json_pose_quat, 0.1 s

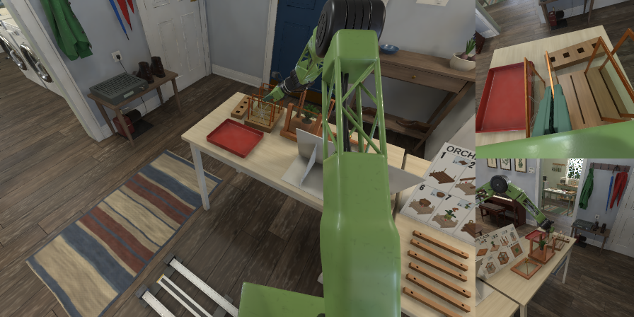R 1048 262 927, 22 69 -69, 95 -31 0, 2. Base. Camera 19 209 1556, 68 13 -73, 18 -98 0
{"arm": {"position": [1.048, 0.262, 0.927], "rotation": [0.233, -0.743, -0.540, -0.319], "gripper": 0.002}, "base": [0.000, 0.000, 0.000]}

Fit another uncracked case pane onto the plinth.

{"arm": {"position": [1.048, 0.262, 0.935], "rotation": [0.233, -0.743, -0.541, -0.320], "gripper": 0.000}}
